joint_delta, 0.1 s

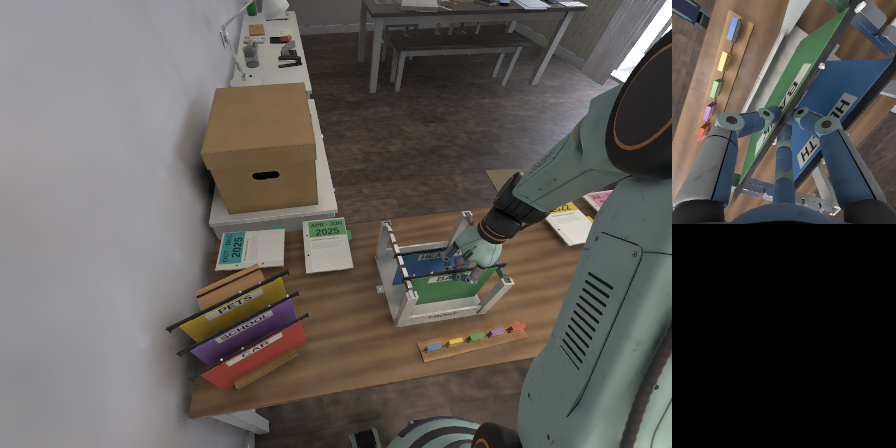R joints 28 23 120 22 38 -47, 356 -145 924, 0 20 -98, 100 1 0, 0, tips 0 -11 145, 4 4 145, -6 4 144. Torso joints 291. Base. Camera 47 198 1538, 63 -10 -77, -16 -99 0

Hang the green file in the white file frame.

R499509502506488493531t500526482i471482469m530483473 B500500500
